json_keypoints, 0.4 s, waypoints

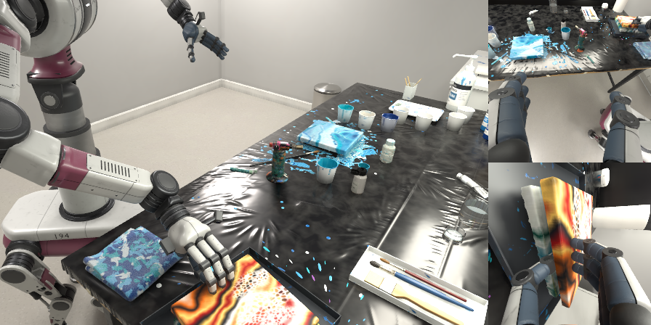R 492 -642 828, 52 -70 -50, 30 -40 87, 15, tips 0 -23 146, 23 10 144, 0 10 144, -23 10 144. L 511 242 1059, 45 -65 -61, -82 -57 0, 126, tips 0 76 145, 23 -74 147, 0 -74 147, -23 -74 147. Camera 471 -1117 1396, 12 85 -51, 99 -12 3
{"right": {"points": [429.8, -558.1, 887.9, 487.0, -634.8, 813.4, 497.2, -648.6, 843.5], "thumb": [0.0, -22.5, 145.9], "index": [23.0, 9.8, 144.3], "middle": [0.0, 9.9, 144.4], "ring": [-23.0, 9.8, 143.9]}, "left": {"points": [455.9, 319.8, 1132.9, 450.7, 200.4, 1059.1, 570.4, 284.1, 1059.7], "thumb": [0.0, 75.7, 144.9], "index": [23.0, -74.1, 146.5], "middle": [0.0, -74.1, 146.5], "ring": [-23.0, -74.1, 146.5]}}

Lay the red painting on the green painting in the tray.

{"right": {"points": [444.6, -578.8, 913.4, 480.4, -627.7, 803.5, 511.0, -668.5, 856.0], "thumb": [0.0, -42.3, 143.6], "index": [23.0, 33.4, 146.2], "middle": [0.0, 37.4, 145.4], "ring": [-23.0, 34.3, 145.9]}, "left": {"points": [455.9, 319.6, 1133.1, 450.6, 200.2, 1059.3, 570.4, 283.9, 1059.9]}}
